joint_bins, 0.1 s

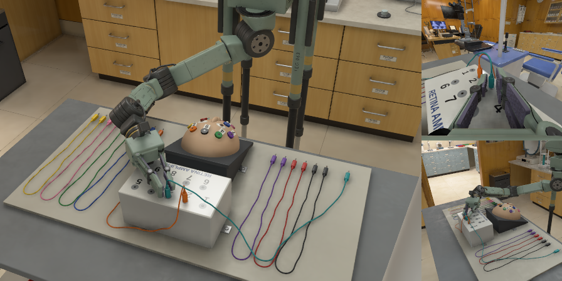R joints 50 72 -63 78 -70 45 -43, 963 11 148, 64 74 -22, 76 -65 1, 18. Torso joints 617. Base. Camera 1649 409 896, -73 -30 -62, -37 93 -2

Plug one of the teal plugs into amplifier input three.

128 128 128 127 128 128 128 54 128 128 128 128
